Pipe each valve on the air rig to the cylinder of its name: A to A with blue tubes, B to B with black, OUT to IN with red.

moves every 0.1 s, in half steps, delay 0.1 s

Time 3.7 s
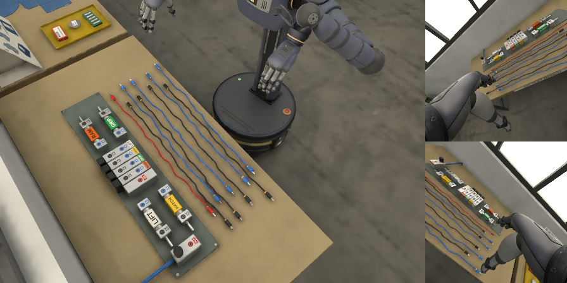C558 R461700499500600500432500427096t515488623i521606624m504606625r487607622l472604602e450689583 L557716450500600500568500573096t515512623i521394624m504394625r488393622l472396602e642712464

hold
B500500503
B500500511
B500500523
B500500534
R505500497 L504500499 B500500545
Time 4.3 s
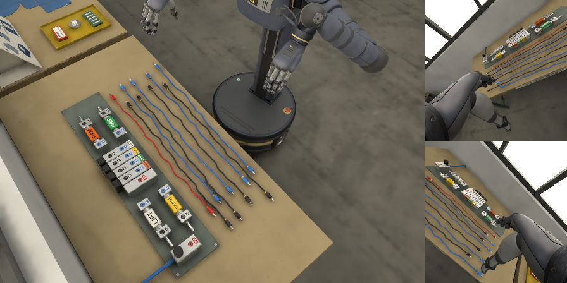C558 R466700492500600500436500423096t515488623i521606624m504606625r487607622l472604602e450689576 L565716449500600500564500577096t515512623i521394624m504394625r488393622l472396602e649712468

L504500499 B500500554
B500500562
L503500500 B500500568
B500500574
R503498500 B500500578
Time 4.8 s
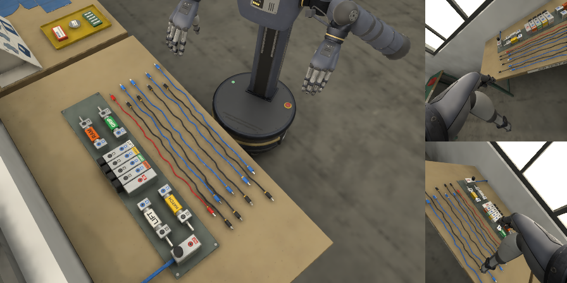C558 R492701469500600500456500410096t515488623i521606624m504606625r487607622l472604602e457689547 L598716451500600500544500590096t515512623i521394624m504394625r487393622l472396602e675711489

B500500580
B500500581
R500500500 B500500580
B499500578
B499500574
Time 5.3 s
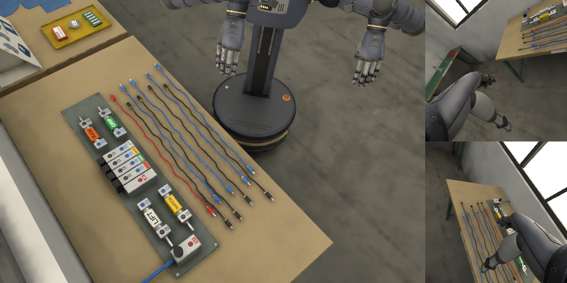C558 R532700450500600500484500401096t515488623i521606624m504606625r487607622l472604602e475689514 L638716463500600500516500599096t515512623i521394624m504394625r487393622l472396602e701711522

B500500568
B500500560
R497500500 B500500551
R496500501 B500500542
L497498500 B500500532
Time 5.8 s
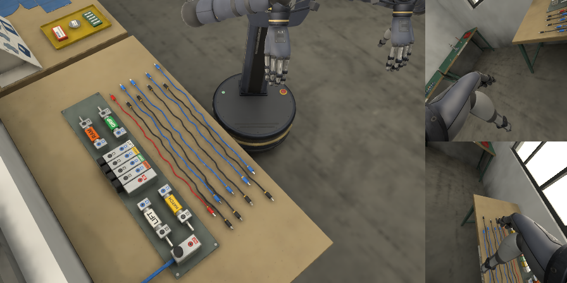C558 R562700444500600500505500400096t515488623i521606624m504606625r487607622l472604602e494689494 L664716479500600500495500600096t515512623i521394624m504394625r487393622l472396602e712712550

B500500521
R497500500 B500500510
R494500499 L496500498 B505500502
B514500499
B525500499
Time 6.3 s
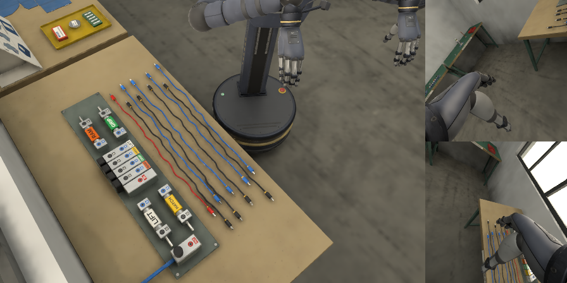C558 R567700442500600500509500400096t515488623i521606624m504606625r487607622l472604602e497689489 L668716481500600500491500600096t515512623i521394624m504394625r487393622l472396602e714712552

B536500499
B547500499
B555500499
B561500499
B565500499
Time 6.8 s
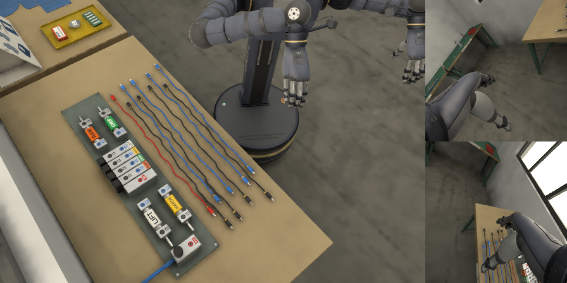C558 R569700416500600500509500400096t515488623i521606624m504606625r487607622l472604602e499689464 L670716455500600500491500600096t515512623i521394624m504394625r488393622l472396602e716712527

B567500499
B567500499
B565500499
B561500499
B554500499
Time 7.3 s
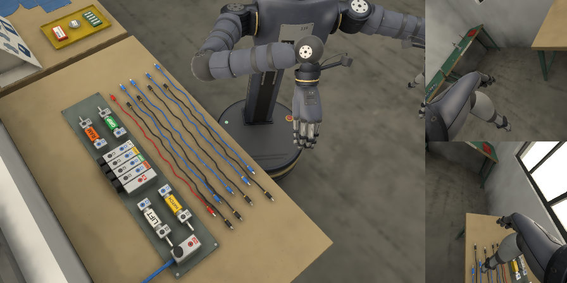C558 R572701381500600500508500400096t515488623i521606624m504606625r487607622l472604602e502689429 L672717419500600500492500600096t515512623i521394624m504394625r487393622l472396602e719712492

B546500500
B537500500
B527500500
B515500500
B505500498
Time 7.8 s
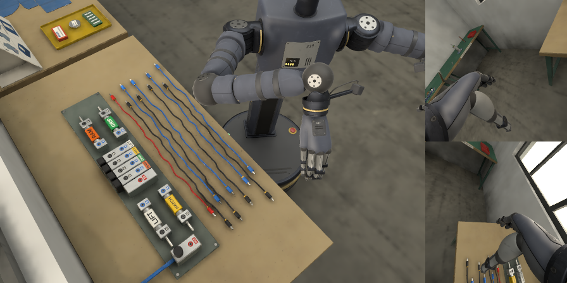C558 R573701363500600501508501400096t515488623i521606624m504606625r487607622l472604602e503689412 L674717401500600500492499600096t515512623i521394624m504394625r487393622l472396602e720712474

B500500492
B499500482
B499500471
R495502496 B500500461
L496500498 B500500453
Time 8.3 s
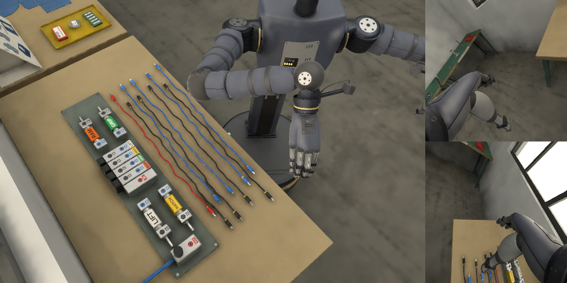C558 R562700365500600500500500400096t515488623i521606624m504606625r487607622l472604602e496689418 L665716395500600500499500600096t515512623i521394624m504394625r487393622l472396602e717712464

B500500445
L498498501 B499500437
R498500501 L497498500 B499500431
B500500426
B500500422
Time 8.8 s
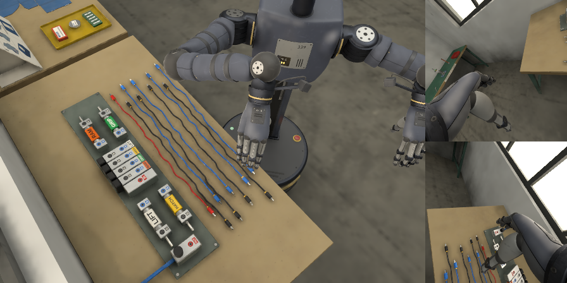C558 R528700374500600500477500403096t515488623i521606624m504606625r487607622l472604602e477689442 L636716379500600500523500597096t515512623i521394624m504394625r487393622l472396602e702712433

R498500501 B500500419
B500500417
B500500417
B499500418
B499500421
